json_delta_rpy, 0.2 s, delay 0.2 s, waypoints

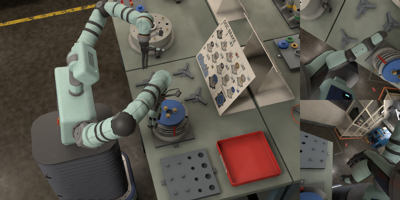R 385 -236 1117, 0 -1 -100, -65 -76 1, 34, tips 13 16 104, 18 62 105, 3 63 105. L 419 112 1112, -21 -89 -41, 9 -44 89, 71, tips 101 -4 42, 19 -89 104, 4 -85 108. Base. Camera 246 -1158 2545, 8 59 -80, 97 -23 -7

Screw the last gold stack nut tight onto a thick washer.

{"done": true}
